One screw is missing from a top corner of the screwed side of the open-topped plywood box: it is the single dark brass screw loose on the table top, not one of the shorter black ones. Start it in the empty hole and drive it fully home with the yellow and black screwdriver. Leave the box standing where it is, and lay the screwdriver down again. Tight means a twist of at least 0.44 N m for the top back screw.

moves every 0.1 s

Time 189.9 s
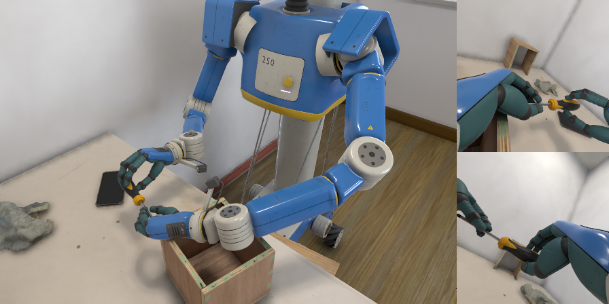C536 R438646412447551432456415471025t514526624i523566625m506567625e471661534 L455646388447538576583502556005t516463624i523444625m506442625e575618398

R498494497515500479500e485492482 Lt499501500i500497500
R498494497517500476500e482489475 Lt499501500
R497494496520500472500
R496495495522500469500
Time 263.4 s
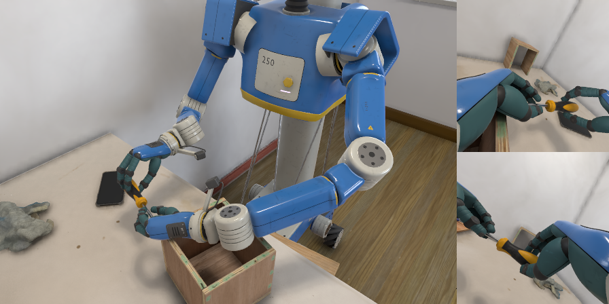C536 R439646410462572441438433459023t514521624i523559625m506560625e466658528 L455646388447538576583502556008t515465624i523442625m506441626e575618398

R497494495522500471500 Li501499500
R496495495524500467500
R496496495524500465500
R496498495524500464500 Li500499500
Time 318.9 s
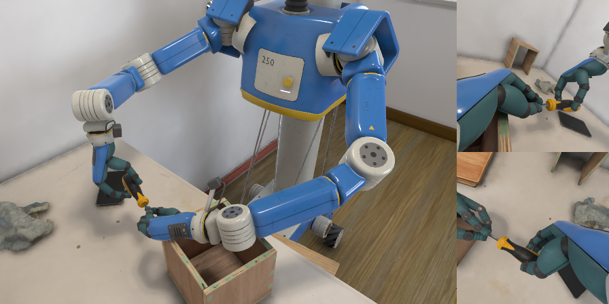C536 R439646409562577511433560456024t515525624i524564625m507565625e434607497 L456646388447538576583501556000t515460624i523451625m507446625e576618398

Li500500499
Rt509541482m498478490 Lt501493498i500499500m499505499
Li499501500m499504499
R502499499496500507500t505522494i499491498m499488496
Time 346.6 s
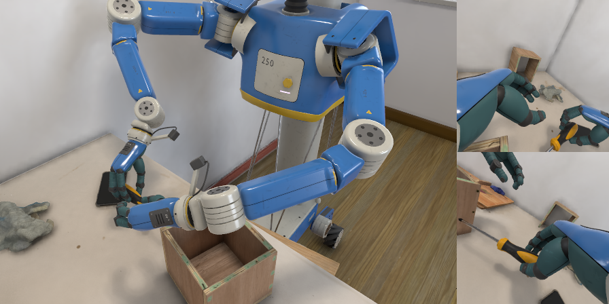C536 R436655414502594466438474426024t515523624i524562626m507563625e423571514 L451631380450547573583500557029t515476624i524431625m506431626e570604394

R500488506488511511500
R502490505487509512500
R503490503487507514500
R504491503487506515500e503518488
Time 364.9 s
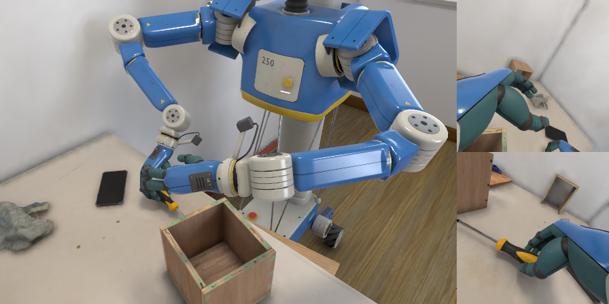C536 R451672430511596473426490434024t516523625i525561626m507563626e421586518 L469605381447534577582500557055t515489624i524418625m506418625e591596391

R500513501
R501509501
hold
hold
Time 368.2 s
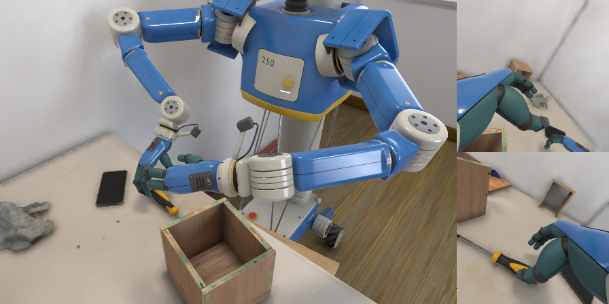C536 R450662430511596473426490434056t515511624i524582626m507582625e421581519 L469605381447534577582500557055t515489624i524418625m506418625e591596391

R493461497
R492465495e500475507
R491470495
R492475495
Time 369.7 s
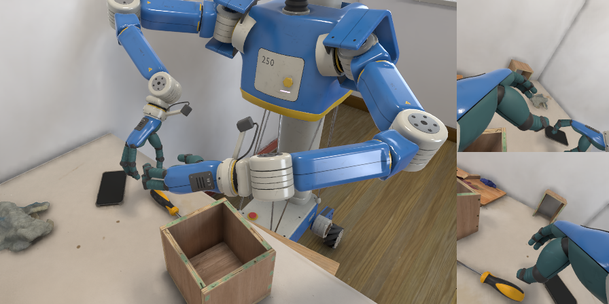C536 R446645427511596473426490434056t515511624i524582626m507582625e421569524 L469605381447534577582500557055t515489624i524418625m506418625e591596391

hold
hold
hold
hold
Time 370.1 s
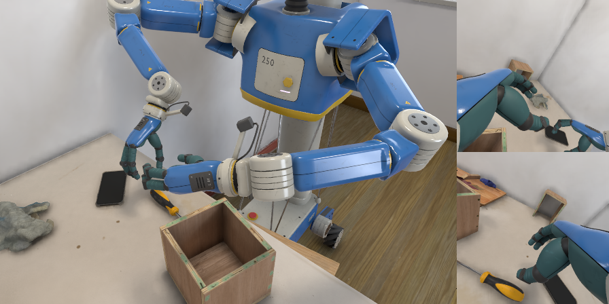C536 R446645427511596473426490434056t515511624i524582626m507582625e421569524 L469605381447534577582500557055t515489624i524418625m506418625e591596391

done
